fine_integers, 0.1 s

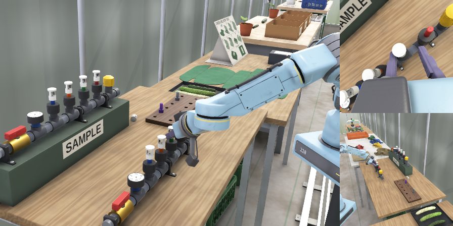R 705 -13 113, 23 -76 -61, -96 -26 -4, 43. Base. Camera 1078 882 571, -35 -86 -37, -93 36 5
70543,-1289,11328,19244,-14993,9812,4297,0,0,0

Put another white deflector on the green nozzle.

70347,382,13690,19241,-14988,9824,4296,-6,-7,2
